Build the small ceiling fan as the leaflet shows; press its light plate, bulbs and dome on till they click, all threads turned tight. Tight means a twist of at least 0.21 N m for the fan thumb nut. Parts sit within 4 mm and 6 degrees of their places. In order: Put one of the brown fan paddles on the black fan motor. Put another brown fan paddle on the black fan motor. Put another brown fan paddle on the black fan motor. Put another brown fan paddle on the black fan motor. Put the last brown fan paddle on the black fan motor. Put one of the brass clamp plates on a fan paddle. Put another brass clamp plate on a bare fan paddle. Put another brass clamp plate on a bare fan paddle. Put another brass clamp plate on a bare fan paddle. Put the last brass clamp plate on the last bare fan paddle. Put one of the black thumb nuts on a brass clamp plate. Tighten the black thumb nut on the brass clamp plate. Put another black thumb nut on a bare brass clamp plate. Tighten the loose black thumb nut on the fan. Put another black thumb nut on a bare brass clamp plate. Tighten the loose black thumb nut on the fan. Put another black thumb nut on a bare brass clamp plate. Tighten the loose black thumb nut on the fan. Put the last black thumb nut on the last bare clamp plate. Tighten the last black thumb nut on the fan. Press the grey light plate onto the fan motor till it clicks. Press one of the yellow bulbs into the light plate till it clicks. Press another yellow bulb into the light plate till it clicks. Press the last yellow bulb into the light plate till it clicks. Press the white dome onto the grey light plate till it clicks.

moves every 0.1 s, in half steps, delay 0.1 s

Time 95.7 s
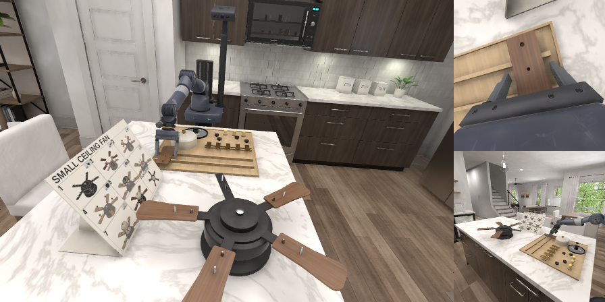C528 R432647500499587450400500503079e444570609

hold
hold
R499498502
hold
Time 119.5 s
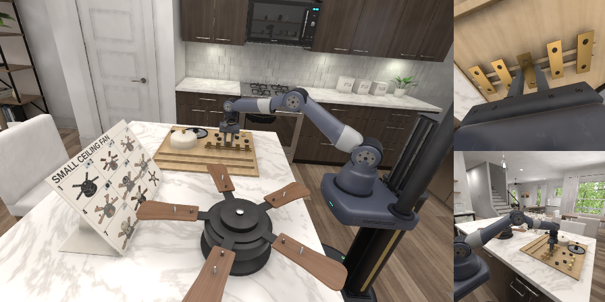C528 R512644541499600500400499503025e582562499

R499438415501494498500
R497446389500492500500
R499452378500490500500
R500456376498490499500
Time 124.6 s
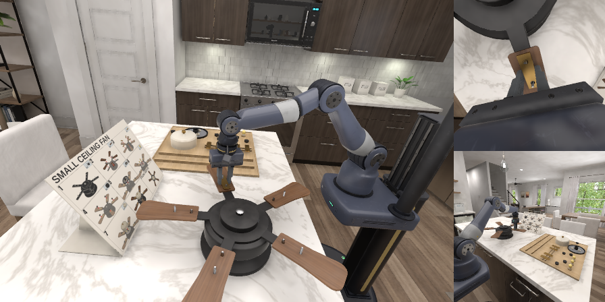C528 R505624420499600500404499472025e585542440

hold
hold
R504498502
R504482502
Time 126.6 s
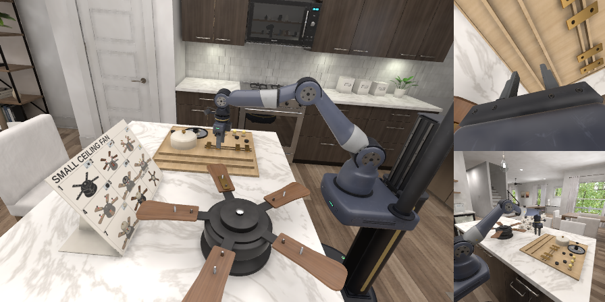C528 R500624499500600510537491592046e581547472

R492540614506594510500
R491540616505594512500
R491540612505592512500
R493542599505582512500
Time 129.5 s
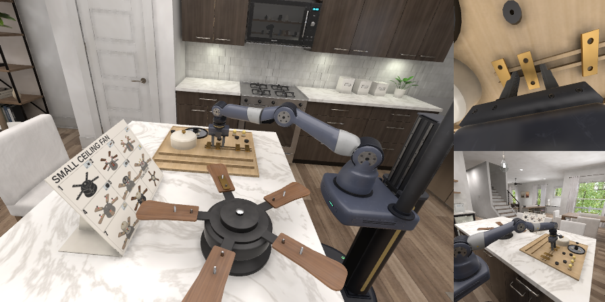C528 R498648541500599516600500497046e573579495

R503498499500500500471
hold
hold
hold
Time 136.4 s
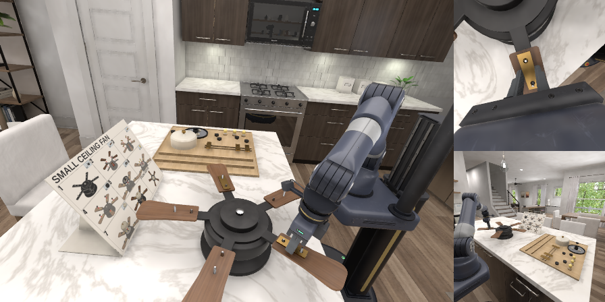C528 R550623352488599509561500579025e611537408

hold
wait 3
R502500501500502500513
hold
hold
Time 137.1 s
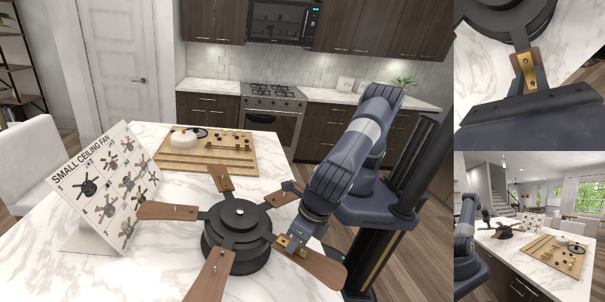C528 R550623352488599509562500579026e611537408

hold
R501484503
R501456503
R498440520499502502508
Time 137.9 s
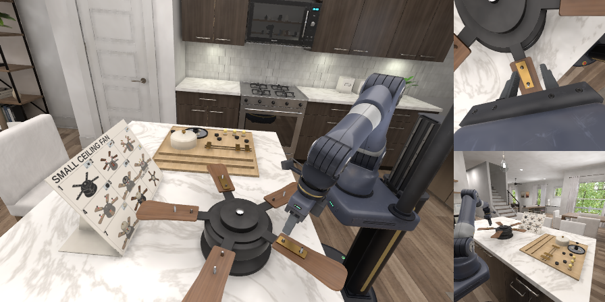C528 R549612363488599509566501575046e613530416

R482504632501518498500
R482508632501520498500
R483508630500520500500
R482510632500518500500
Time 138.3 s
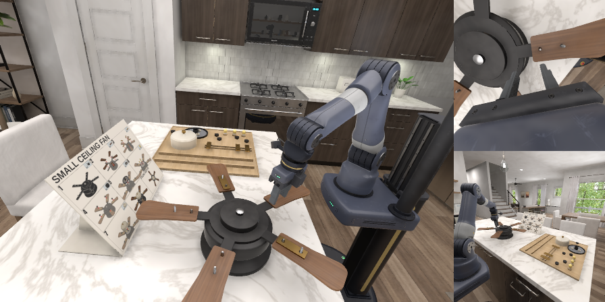C528 R545612391491599510576501565046e616522430

R482512632500518500500
R482514632500520500500
R482516632500520500500
R481520629501518498500
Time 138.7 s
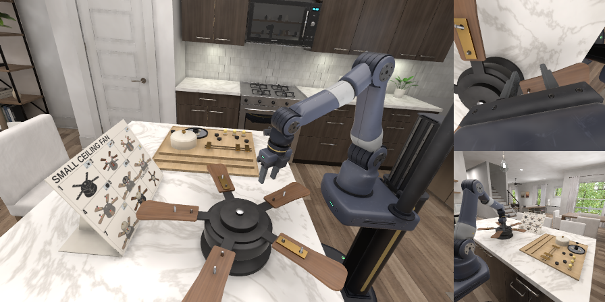C528 R542615420492599510584501554046e617519442

R481524629503518499500
R482526627502518501500
R484526628502518501500
R482526627502518501500
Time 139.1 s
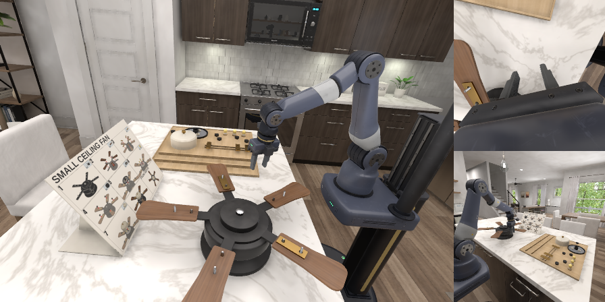C528 R538620448494599512591500542046e615519451

R481526626502518501500
R480526628500518500500
R479526630500520500500
R481526626503518499500
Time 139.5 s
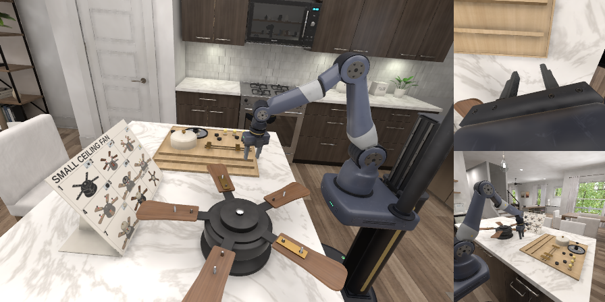C528 R535626476496599512596500529046e608522461

R482526627503518499500
R481526629502518501500
R480526631502520501500
R481526626504518502500
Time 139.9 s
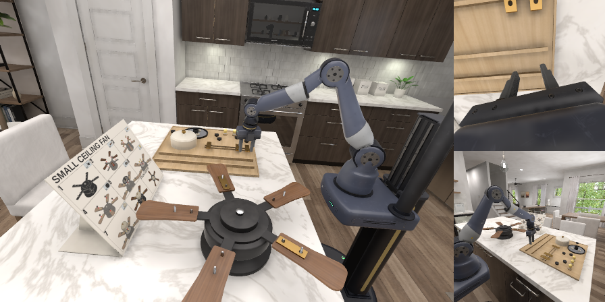C528 R532632504498599513599500515046e601529473

R480528624504518502500
R483528609502516501500
R487530591502512501500
R489528565502508501500
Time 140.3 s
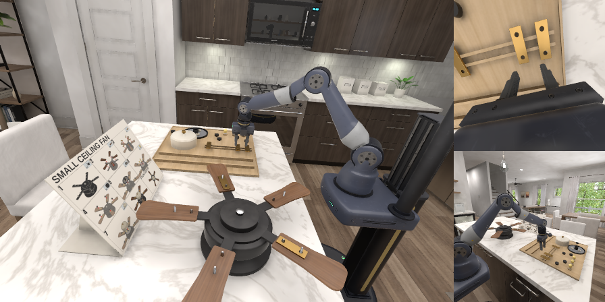C528 R528639531500599514600500501046e594539487

R494528540502506501500
R497520519502504501500
R501508507
hold
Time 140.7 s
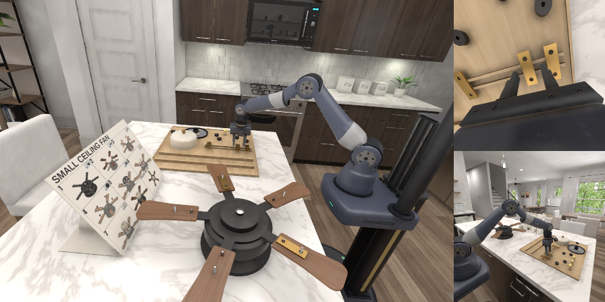C528 R527645541500599515600500496046e590546493

hold
hold
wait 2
R502498496
hold
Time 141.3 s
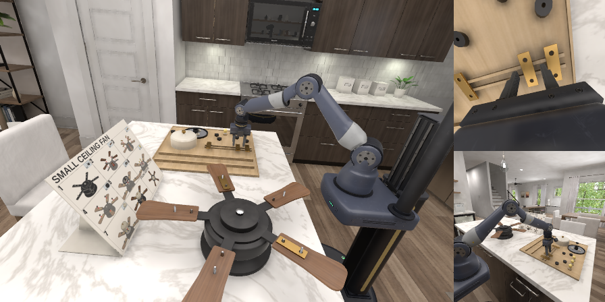C528 R527645541500599515600500496046e590546493

R502498496
hold
hold
hold
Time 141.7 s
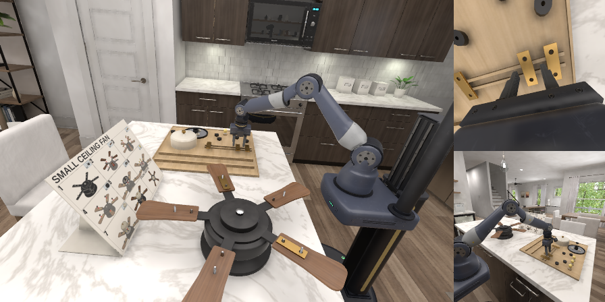C528 R527645541500599515600500496046e590546493

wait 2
R499510502
R496518503501498498500
R499516502
R500508500
hold
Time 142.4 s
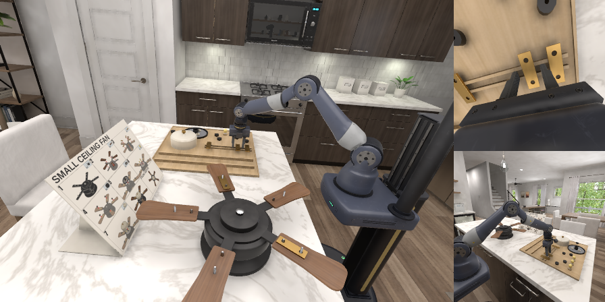C528 R526648541501599516600499497046e589548494

hold
R503498499499500502471
hold
hold
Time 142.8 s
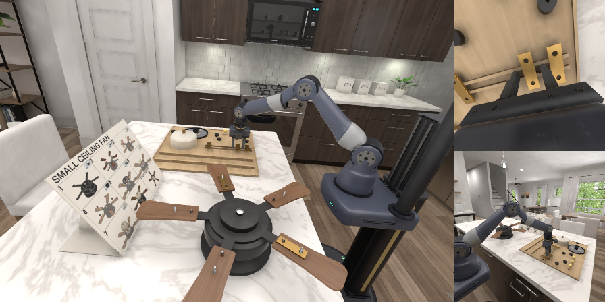C528 R526648541501599515600500497042e589548494

hold
hold
hold
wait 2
R503480499
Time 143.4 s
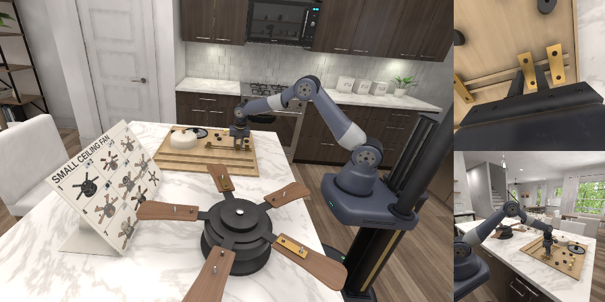C528 R526648541500599515600500497025e589548494

R503460495500498500500
R506444472500488500500
R513442443499476497500
R521448411497460496500
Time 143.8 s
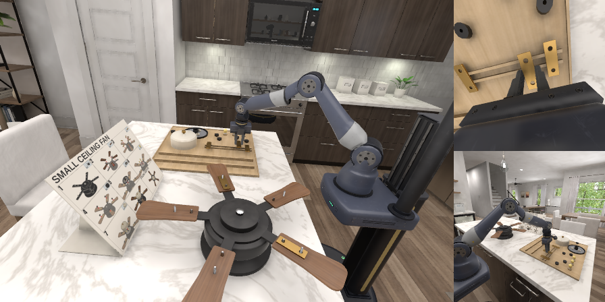C528 R527640537500599515600500503025e592544492

R526456386493448496500
R528466374493444496500
R530472371493442496500
R529474372495440497500
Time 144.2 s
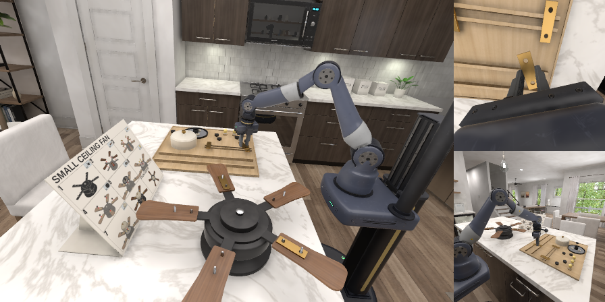C528 R531631512497599511591498541025e600531479

R529472372495440497500
R529472372494442499500
R529474372494442499500
R528474374496442500500
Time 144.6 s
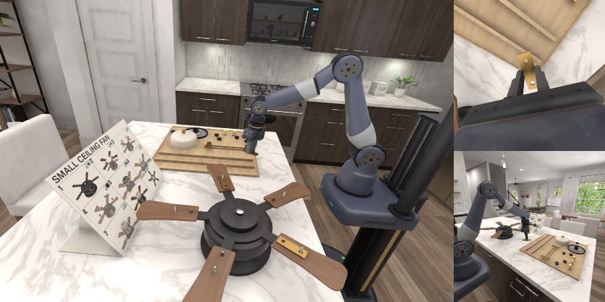C528 R537626484495600506564499576025e609522467

R528474374496442500500
R529472372496440503500
R527472371496440503500
R527472371496442503500
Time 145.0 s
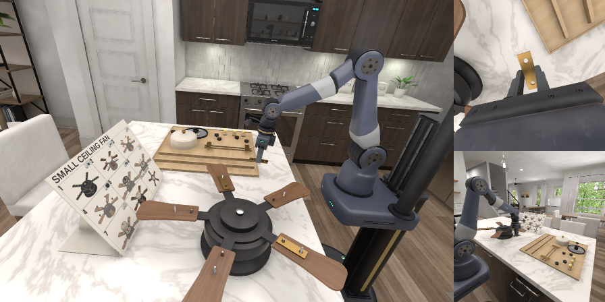C528 R542620456492600502525500597025e618517457

R527474371496442503500
R527476371497440505500
R527480373497440505500
R524488381499446506500
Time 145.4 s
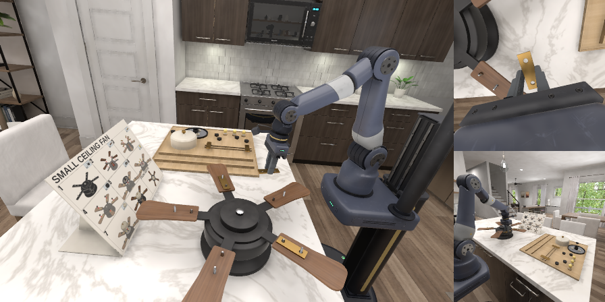C528 R547615428489599497481501598025e625515450

R521496395499452506500
R515500419498462504500
R511500442499474502500
R509500464499484502500
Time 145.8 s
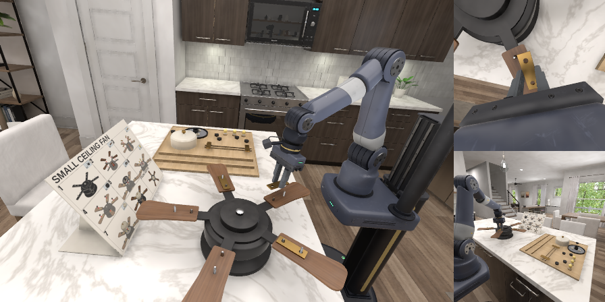C528 R551614407488599493451500587025e626515444

R505500478499488502500
R503500486499492502500
R502498492499496502500
R502498496
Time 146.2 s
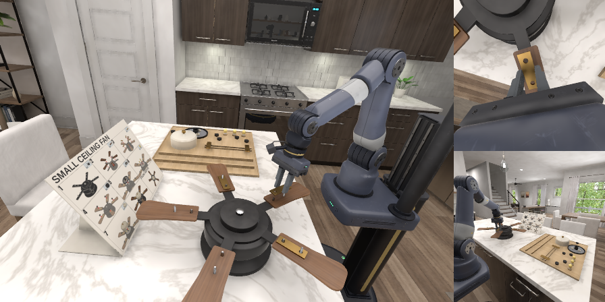C528 R552614402487599492444500583025e626516442

hold
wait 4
R500498504
hold
R500500504
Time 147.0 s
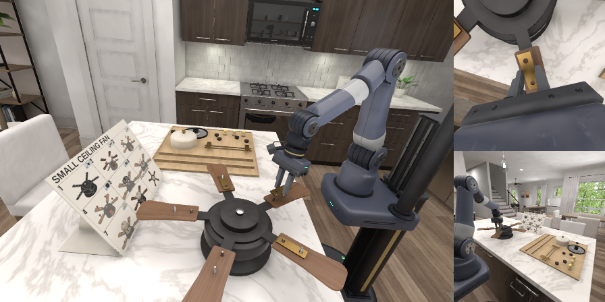C528 R552614402487599492444500583025e626516442

hold
hold
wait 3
R502504501500498500500
R501512503
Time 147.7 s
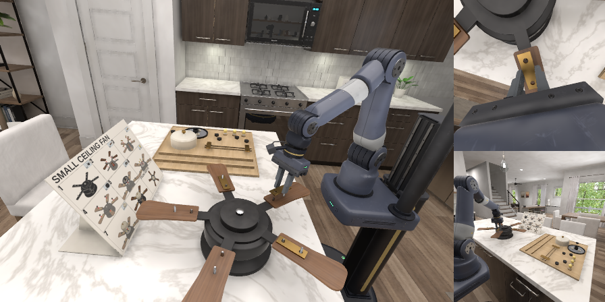C528 R552615402487599492444500583025e626516442

R501518503
R501520503
R502520501
R502520501
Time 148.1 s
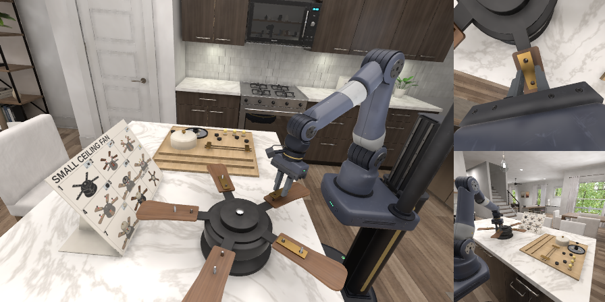C528 R552618403487599492443500582025e624516441

R502516501
R501512503
R501506503
R501504503
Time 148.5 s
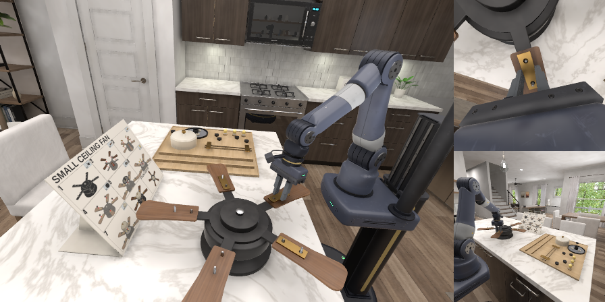C528 R552622402487599492443500582025e622517440

hold
hold
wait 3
R502500501500500500513
hold
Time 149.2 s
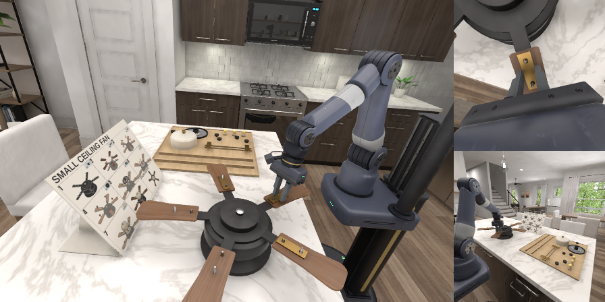C528 R552623403487599492443500582025e622517440

hold
R501498503
R501480503
R501446503
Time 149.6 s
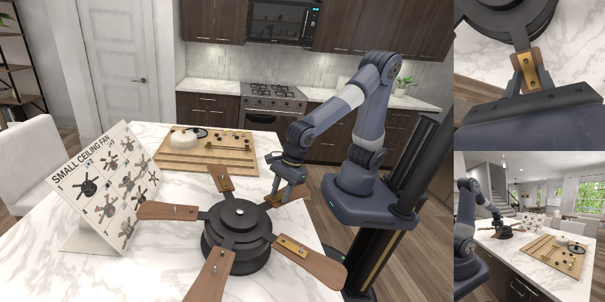C528 R552623402487599492443500582038e622517440

R502432501499500502508
R502446501
R501470503
R501488503
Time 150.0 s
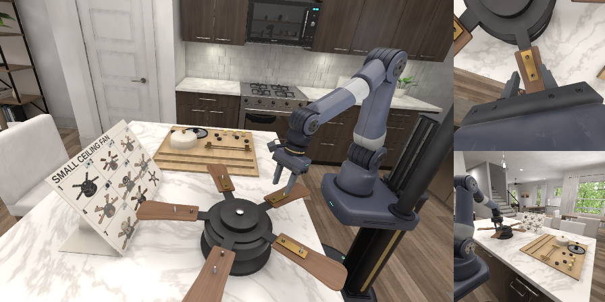C528 R552612402486599491443499582046e627515443

hold
hold
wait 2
B500499500
B499495502
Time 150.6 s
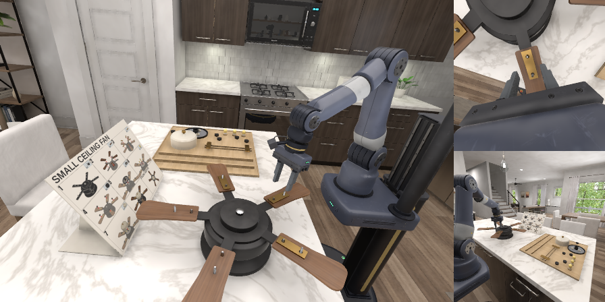C528 R552610403487599491443499582046e628515443

B498490503
B497485505
B496480507
B495475509
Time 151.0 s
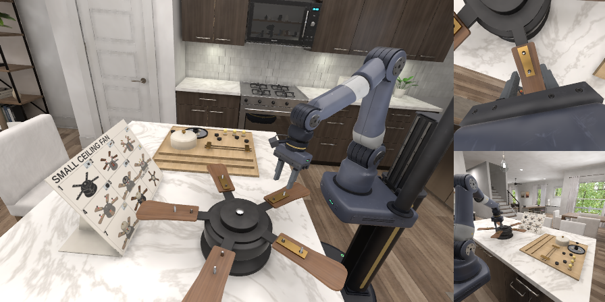C528 R554610406487599491442499582046e629515447

R501498503 B494470510
B494465512
B493460514
B492456515
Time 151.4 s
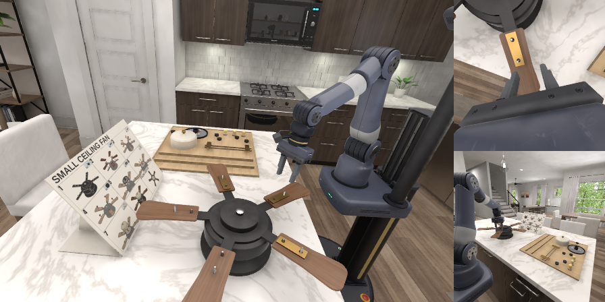C528 R558610416487599491439499580046e632515458

B491453516
B491448518
B490445519
B489441520
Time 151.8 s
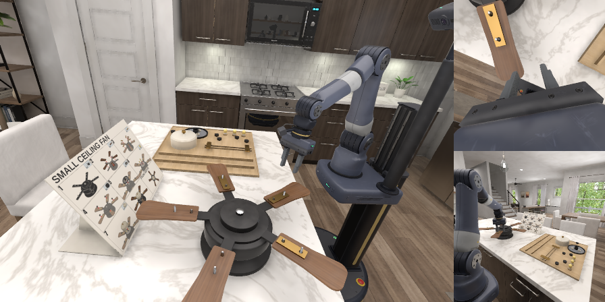C528 R565610431487599490435499576046e636515477

B489438521
B489436522
B488434522
B488432523
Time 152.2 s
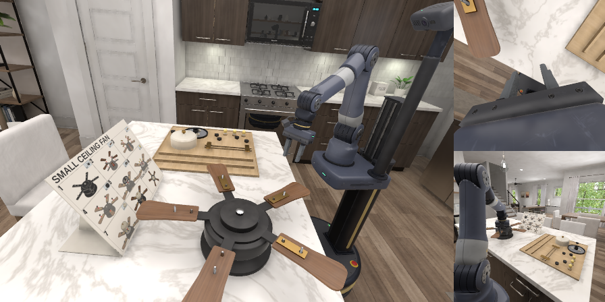C528 R572610452488599489431499572046e640515501

B488430524
B488428525
B487427525
B487427525
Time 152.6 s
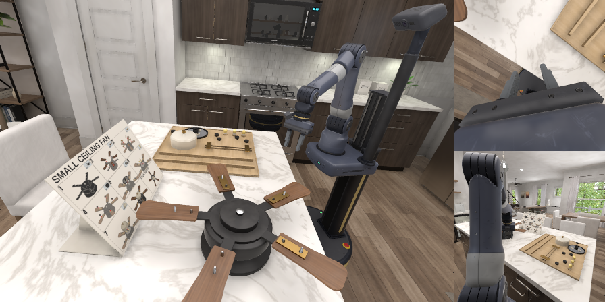C528 R579610476489599489426499567046e643515529

B487426525
B487427525
B487427525
B488428524
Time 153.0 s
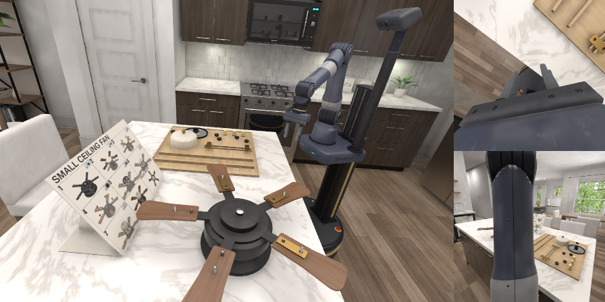C528 R584610501490599488421499561046e644515559

B488430524
B488431524
B488433523
B489435522
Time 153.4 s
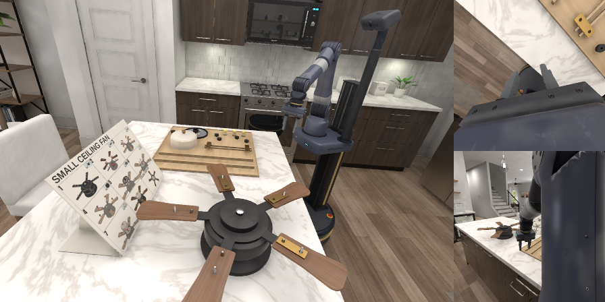C528 R587610525491599487416499555046e643515588

B489439521
B489441520
B490445518
B491448518
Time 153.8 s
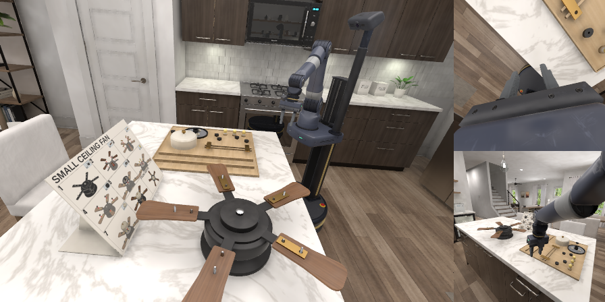C528 R589610547492599486413499550046e640515613

B491452517
B492456515
B493461513
B493465512
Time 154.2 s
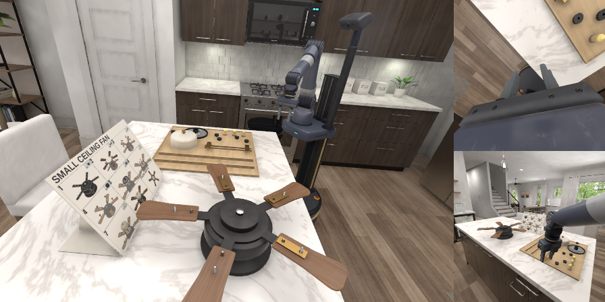C528 R588610563492599486411499545046e636515632

B494470510
B495474509
B496479507
B497484505
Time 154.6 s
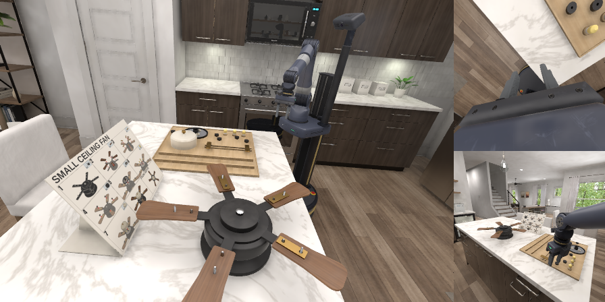C528 R588610573493599486410499543046e634515645

B498490504
B499495502
B502496502
B507491506
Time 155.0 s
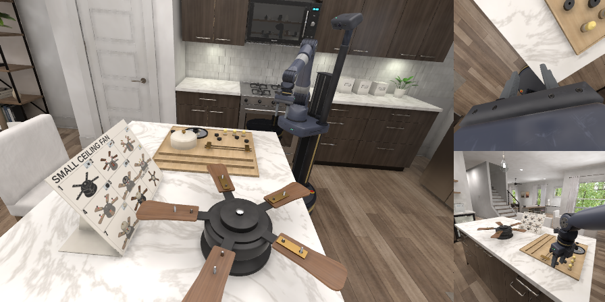C528 R588610576493599486409499542046e633515649

B515483512
B522474517
B528466522
B533459526
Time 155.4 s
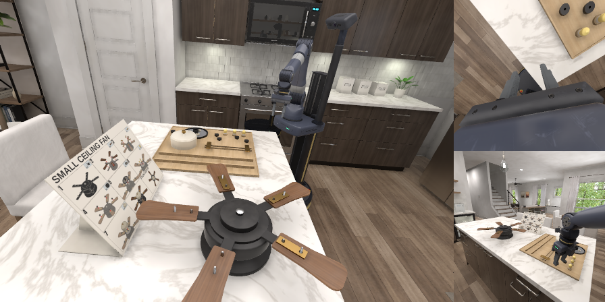C528 R582610577493599486408499538046e625515652

B538455530
B541452532
B542451533
B543450534
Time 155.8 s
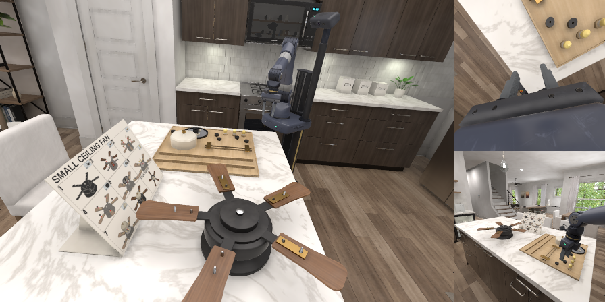C528 R567610580495599485404499530046e605515658

B541452533
B539454531
B534459527
B530464523
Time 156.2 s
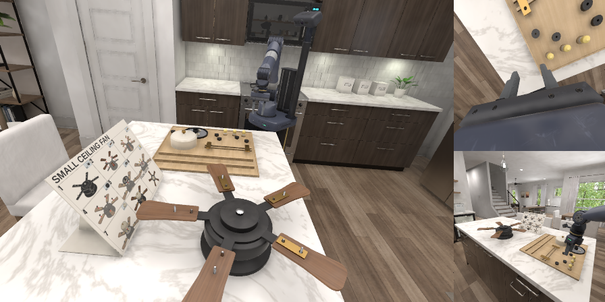C528 R552610580496599485402499520046e581515662

B523472518
B517480514
B510488508
hold
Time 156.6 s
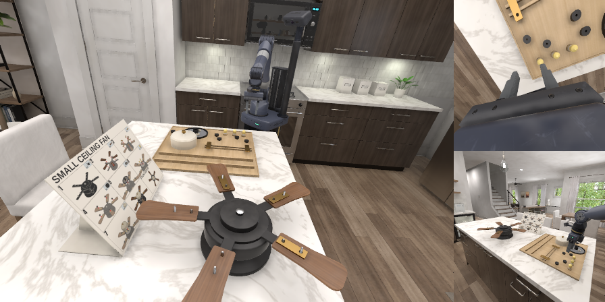C528 R543610580497599484401500515046e567515663

hold
hold
hold
hold
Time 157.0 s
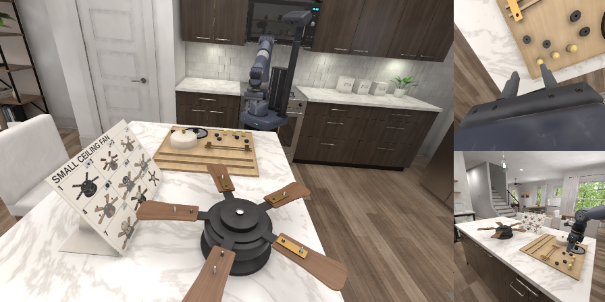C528 R544610580497599484401499515046e566515663

R479506488
R456516471500498500500
R429530454500496500500
R411540442500494500500
